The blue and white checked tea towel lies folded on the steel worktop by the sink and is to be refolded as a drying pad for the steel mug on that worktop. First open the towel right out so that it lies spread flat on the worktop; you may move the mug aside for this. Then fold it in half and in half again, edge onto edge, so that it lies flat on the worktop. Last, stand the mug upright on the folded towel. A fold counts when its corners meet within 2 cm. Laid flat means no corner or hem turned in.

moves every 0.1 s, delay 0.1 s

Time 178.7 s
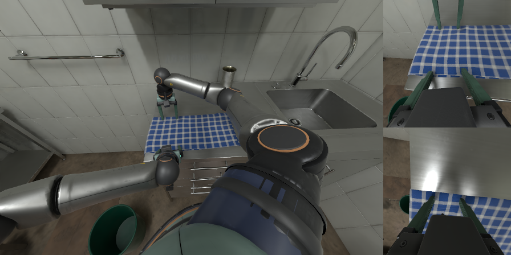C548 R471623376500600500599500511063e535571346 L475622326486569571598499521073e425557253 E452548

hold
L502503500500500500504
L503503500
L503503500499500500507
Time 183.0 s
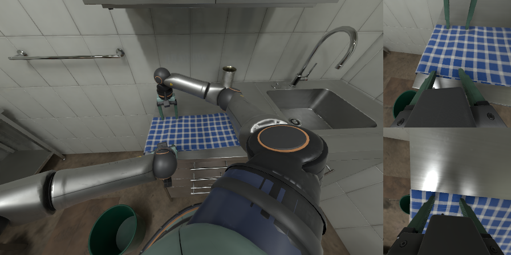C548 R471623376500600500599500511063e535571346 L471621326480572566596499529058e424554253 E452548

L500503500
hold
L500502500
L500503500
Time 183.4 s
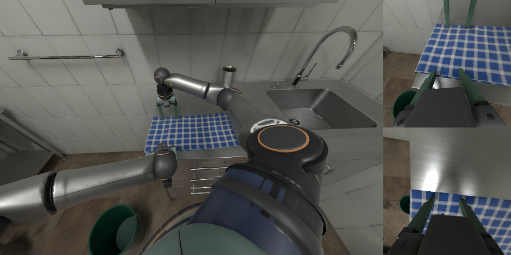C548 R471623376500600500599500511063e535571346 L471621326480572566596499529058e424554253 E452548

L500503500
L500502500
L500503500
L500503500500500500497
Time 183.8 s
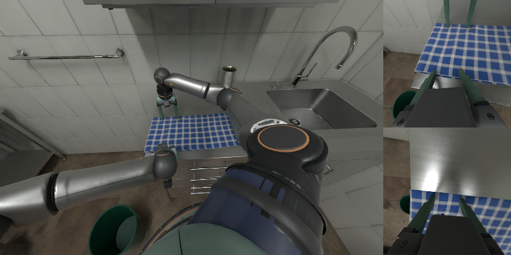C548 R471623376500600500599500511063e535571346 L471622326480572566596499529058e425555253 E452548

R500500500 L500500500500500500496
hold
hold
hold
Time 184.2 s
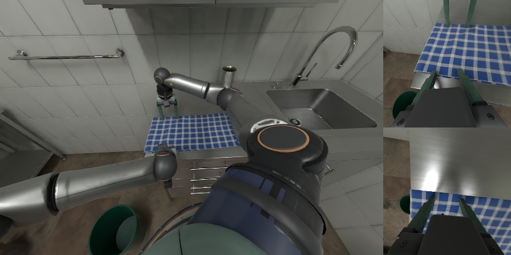C548 R471623376500600500599500511063e535571346 L471622326481572567596499529054e425555252 E452548

hold
hold
L500500500500500500503
hold
hold
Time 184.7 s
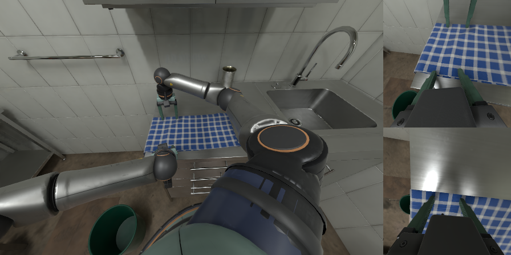C548 R471623376500600500599500511063e535571346 L471622326480572567596499529057e424555252 E452548

L500501500500500500497
hold
hold
hold
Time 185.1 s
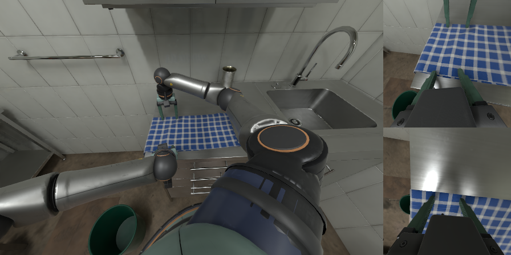C548 R471623376500600500599500511063e535571346 L471622326481572567596499529054e424555252 E452548

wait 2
L500501500499500500503
hold
L500502500500500500497
hold
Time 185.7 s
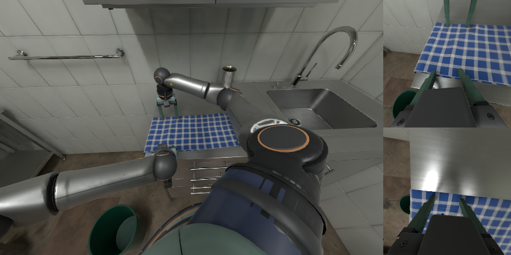C548 R471623376500600500599500511063e535571346 L471623326481572566596499529057e424555252 E452548

hold
L500503500
hold
hold
L499503500499500500503
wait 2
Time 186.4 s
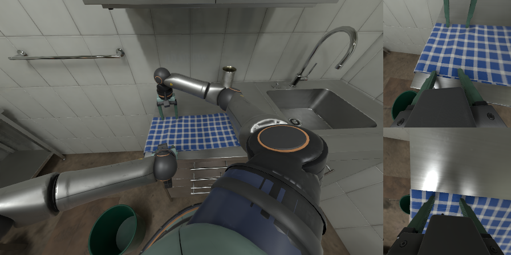C548 R471623376500600500599500511063e535571346 L471623326481572567596499529055e424555253 E452548

L500503500499500500497
hold
L500503500500500500490
hold
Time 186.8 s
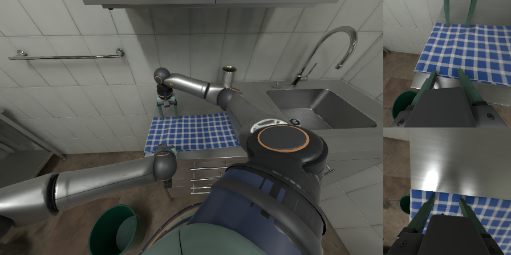C548 R471623376500600500599500511063e535571346 L471623326481572567596499529054e424555253 E452548

L499503500499500500509
hold
hold
hold
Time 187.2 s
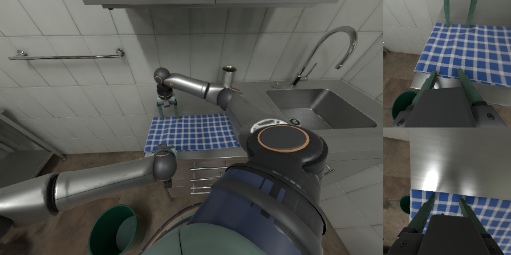C548 R471623376500600500599500511063e535571346 L470623326481572567596499529055e424555252 E452548

hold
hold
hold
hold
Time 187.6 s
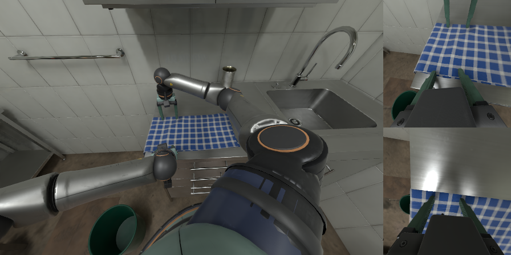C548 R471623376500600500599500511063e535571346 L470623326481572567596499529056e424555252 E452548

L500503500499500500504
L501503500
L502503500499501501507
L503503500500502500500
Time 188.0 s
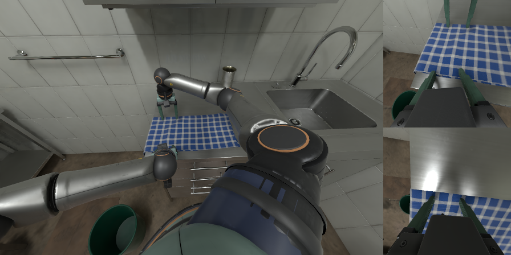C548 R471623376500600500599500511063e535571346 L470623326480572567596499529059e424555253 E452548

L503503500500502500504
L503503499499502500500
L502503499499502500504
L503503500499502500500
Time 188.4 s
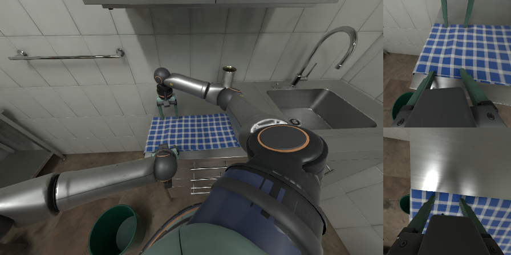C548 R471623376500600500599500511063e535571346 L471623326482572567596499527066e424555253 E452548

hold
L503503500499501500500
hold
hold
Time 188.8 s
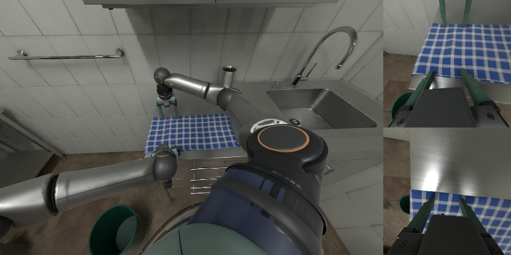C548 R471623376500600500599500511063e535571346 L472623326483572568597499525069e424555252 E452548

hold
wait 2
L501501499498501503500
L501500499497501508500
L501501501496502509495
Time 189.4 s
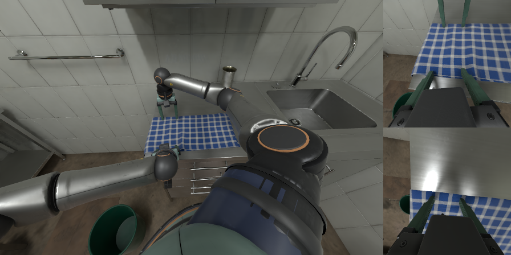C548 R471623376500600500599500511063e535571346 L472622326482572567597502524070e425555253 E452548

L502503502495504505500
L502504502493506501493
L503504502492507499500
L504505502492507498500
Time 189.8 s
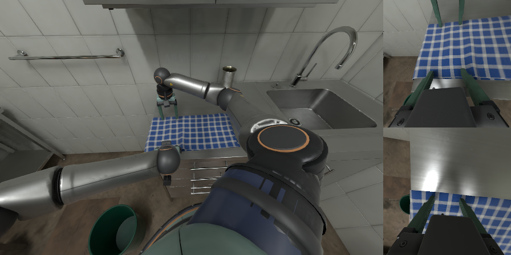C548 R471623376500600500599500511063e535571346 L473622327482576563598508518069e427553254 E452548

L504505502493506497500
L501504501495504497495
hold
L500502500
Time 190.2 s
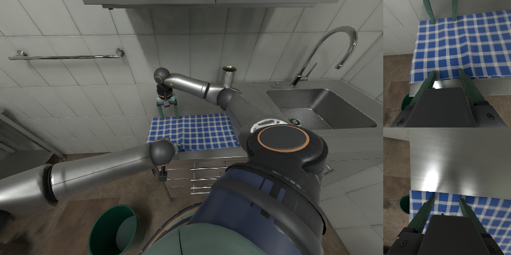C548 R471623376500600500599500511063e535571346 L474622328490581558599504510058e425553253 E452548

L500502500
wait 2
L500502500499500501496
L501502500499500502500
L501503500
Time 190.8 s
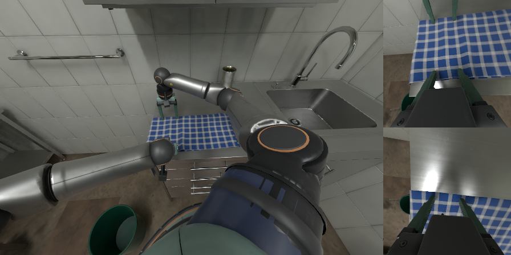C548 R471623376500600500599500511063e535571346 L474622328490581558599505511054e425553253 E452548

hold
L501504500500501499500
L501504500500501496500
L500504500499500496500
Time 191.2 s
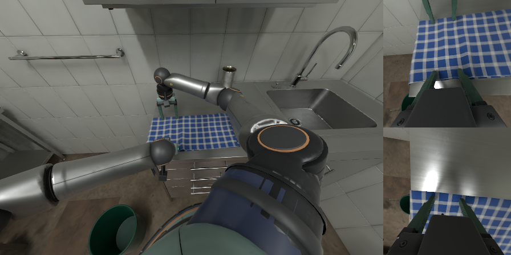C548 R471623376500600500599500511063e535571346 L474622328491581558599504510053e425553253 E452548

L500503500499500498500
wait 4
R500501500 L500503500
R500503500
R500504501 L500504500
R500504501
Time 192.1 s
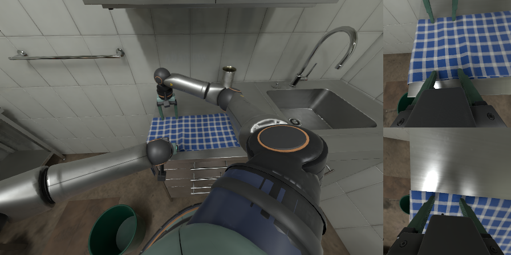C548 R471623376500600500599500511063e535571346 L474623328494581558599501510054e424554252 E452548

hold
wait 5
R500504500500500500490 L500504500499500500490
R500504500500500500490 L500504500499500500490
hold
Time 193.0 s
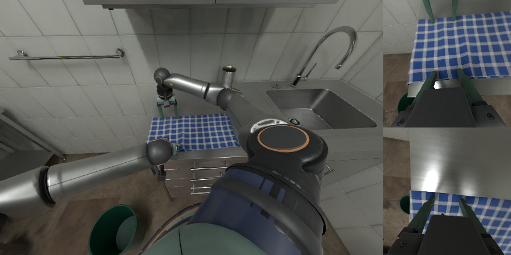C548 R471623376500600500599500511061e535571347 L474623328494581558599501510053e424554253 E452548

hold
R500505501500500499490 L500504501499500500493
R500504501500500499490
L500504500
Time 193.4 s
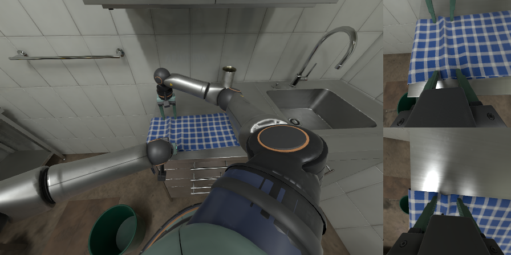C548 R470623376500600501599500511045e535571347 L474623328494581558599501510044e424554253 E452548

R501504500
R501504500500500500490 L500504500499500500492
R501505500499500500490
hold
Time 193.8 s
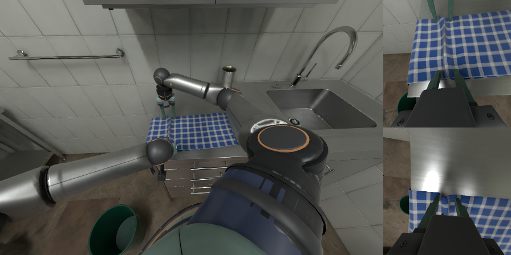C548 R470623376500600501599500511035e535571347 L474623328494581558599501510030e424554253 E452548

R501504500
R501504500500500499492 L500504500500500500492
hold
L500505500
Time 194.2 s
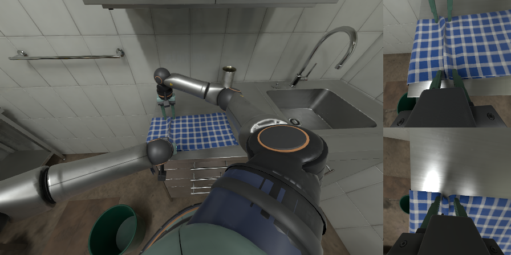C548 R471623376500600500599500511033e535571346 L474623328494581559599501510023e424554252 E452548

hold
R500504501500500500490 L500504500499500500490
R500505501500500500490 L500504500499500500490
hold
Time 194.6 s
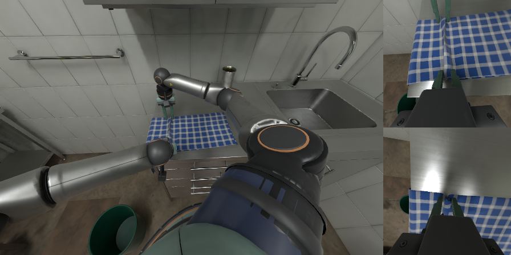C548 R470623376500600500599500511018e535571347 L474623328494581559599500510015e424554253 E452548

R501504500
R501504500500500499491 L500505500499500500495
hold
hold
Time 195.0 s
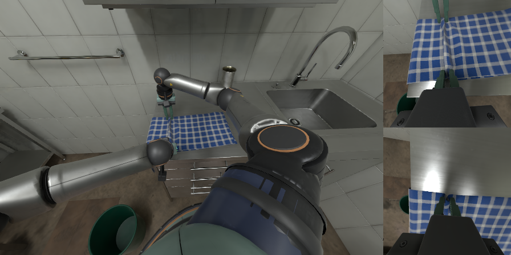C548 R470623376500600501599500511010e535571347 L475623328494581559599500510009e424554253 E452548

R501505501 L499504500
L499504500498500500495
hold
R501504501
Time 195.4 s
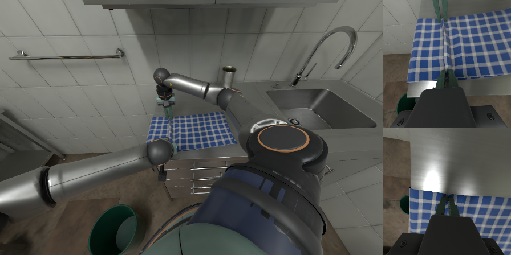C548 R470623376500600501599500511009e535571347 L474623328494581558599500510007e424554253 E452548

L499505500
hold
hold
R501505501 L499504500
hold
hold
R501504501
L499505500
hold
hold
R501505501
L499504500
hold
hold
R501504501 L499505500
hold
hold
hold
L499504500
R501505501
hold
hold
R501504501 L499505500
hold
hold
hold
R501505501
L499504500
hold
hold
R501504501 L499505500
hold
hold
hold
L499504500
R501505501
hold
hold
R501504501 L499505500
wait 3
R501505501
L499504500
hold
hold
R501504501 L499505500
hold
hold
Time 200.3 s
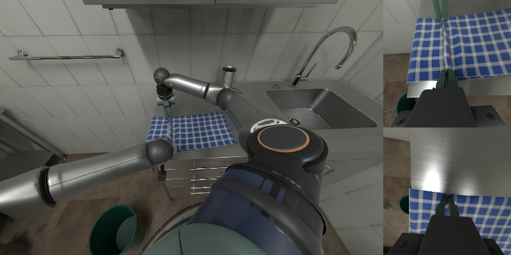C548 R470623376500600500599500511009e535571347 L474623328494581558599500510007e424554253 E452548

R500504500500500500506
R499504500
R497504500500500500510
R496504500
R496504500499500499507
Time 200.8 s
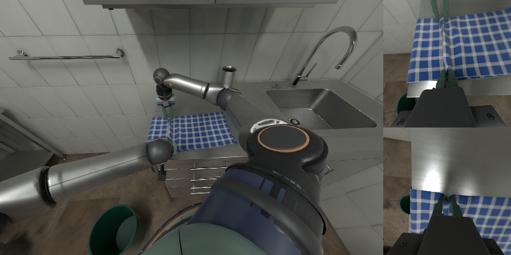C548 R470623376500600501599500511022e534571347 L474623328494581558599500510007e424554252 E452548

R496504500
R497504500
hold
hold
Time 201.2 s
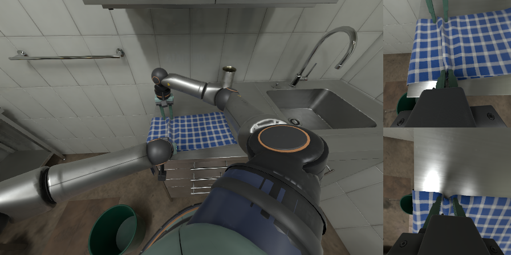C548 R468623376501600500599499511029e532571346 L474623328494581558599500510007e424554252 E452548

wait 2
R499504501500500500500
hold
R499504500500500500509
R497504500
R495503500500500500518
R495503500
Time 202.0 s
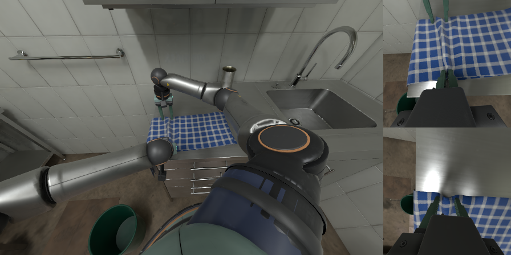C548 R467623375500600500599500511041e532571346 L474623328494581558599500510007e424554252 E452548

R495504500500500500510
R494503500
R495503500500500499504
R496504500
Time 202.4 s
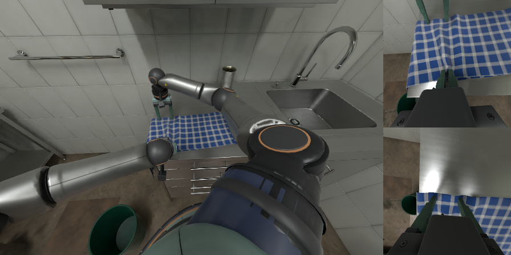C548 R465623375500600500599500511058e530571346 L474623328494581558599500510007e424554252 E452548

hold
R499504501
hold
hold
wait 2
